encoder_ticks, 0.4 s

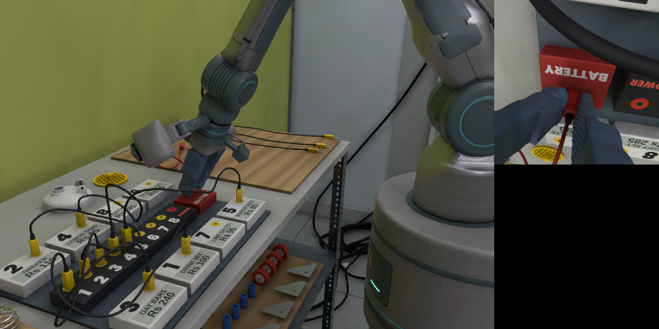R joints 4 24 128 -65 12 90, 532 -87 908, 36 -22 -91, 53 85 1, 11. Torso joints 164. Base. Camera 395 750 1283, 2 -93 -36, -100 -2 0
2099,2320,3505,1311,2187,3067,11,164,0,0,2048

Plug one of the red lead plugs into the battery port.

2099,2316,3507,1318,2188,3059,26,164,0,0,2048
